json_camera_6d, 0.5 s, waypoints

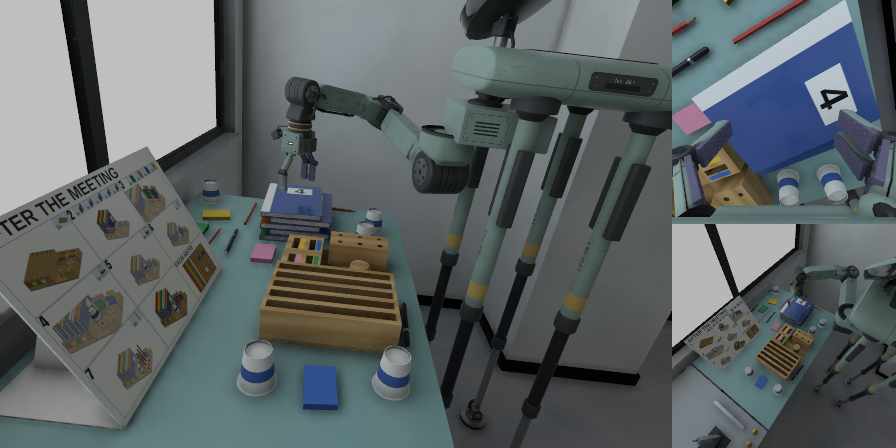R -112 -113 1098, -11 91 41, 45 -32 83, 115. Base. Camera 1269, 10 -91 -41
{"arm": {"position": [-0.112, -0.113, 1.098], "rotation": [-0.884, -0.278, 0.375, 0.454, -0.321, 0.831], "gripper": 0.115}, "base": [0.000, 0.000, 0.000]}

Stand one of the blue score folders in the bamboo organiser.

{"arm": {"position": [-0.114, -0.104, 1.104], "rotation": [-0.885, -0.276, 0.376, 0.453, -0.322, 0.831], "gripper": 0.115}, "base": [0.000, 0.000, 0.000]}
